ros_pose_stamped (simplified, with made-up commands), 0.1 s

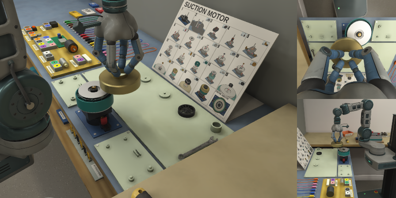R 427 -128 992, 1 0 -100, 84 55 0, 26, tips 0 -22 155, 23 0 156, 0 23 156, -23 0 156. Base. Camera 22 -642 1349, 58 57 -58, 71 -71 1
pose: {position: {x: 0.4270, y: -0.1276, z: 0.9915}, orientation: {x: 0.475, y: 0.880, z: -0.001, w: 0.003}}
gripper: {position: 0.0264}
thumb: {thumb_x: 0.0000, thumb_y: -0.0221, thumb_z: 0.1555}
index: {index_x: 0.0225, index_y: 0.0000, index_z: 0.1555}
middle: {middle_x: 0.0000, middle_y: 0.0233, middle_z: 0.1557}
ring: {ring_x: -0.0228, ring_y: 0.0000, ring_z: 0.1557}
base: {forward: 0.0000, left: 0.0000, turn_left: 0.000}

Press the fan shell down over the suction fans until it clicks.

pose: {position: {x: 0.4080, y: -0.1054, z: 0.9964}, orientation: {x: 0.475, y: 0.880, z: 0.000, w: 0.001}}
gripper: {position: 0.0115}
thumb: {thumb_x: 0.0000, thumb_y: -0.0111, thumb_z: 0.1505}
index: {index_x: 0.0036, index_y: 0.0000, index_z: 0.1455}
middle: {middle_x: 0.0000, middle_y: 0.0043, middle_z: 0.1457}
ring: {ring_x: -0.0038, ring_y: 0.0000, ring_z: 0.1457}
